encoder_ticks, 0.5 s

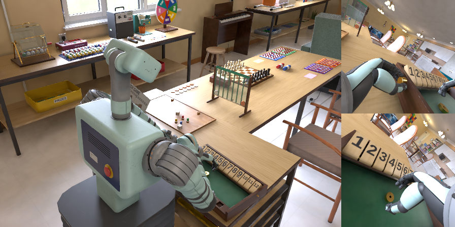R joints 32 6 -47 94 35 -136 135, 441 -43 50, 4 -3 -100, 81 -58 5, 51, tips 12 8 104, 20 71 105, 5 71 105. L joints 57 42 -100 62 41 50 89, 521 108 46, -10 -97 -21, -99 10 -1, 15, tips 13 -24 104, 20 -52 105, 5 -51 105. Torso joints 304. Base. Camera -421 -702 973, 59 63 -50, 73 -68 1
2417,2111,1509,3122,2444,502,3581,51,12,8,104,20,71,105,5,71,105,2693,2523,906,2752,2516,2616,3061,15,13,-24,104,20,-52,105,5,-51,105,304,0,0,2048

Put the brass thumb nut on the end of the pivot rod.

2418,2128,1478,3088,2422,567,3581,41,13,14,104,20,66,105,5,66,105,2693,2522,906,2751,2515,2617,3061,0,13,-35,101,19,-48,104,6,-47,103,304,0,0,2048
